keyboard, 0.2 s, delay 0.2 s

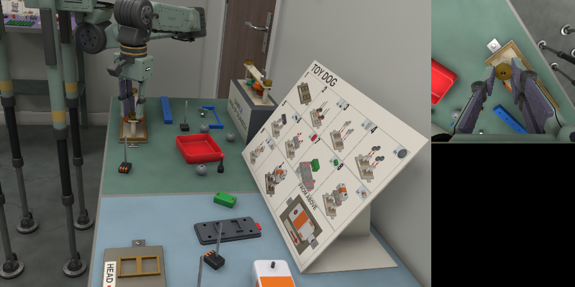R -173 409 932, 0 100 0, -89 0 46, 24. Base. Camera 497, 5 46 89, 100 -10 0

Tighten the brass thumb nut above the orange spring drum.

> a1 w1 e26 x24
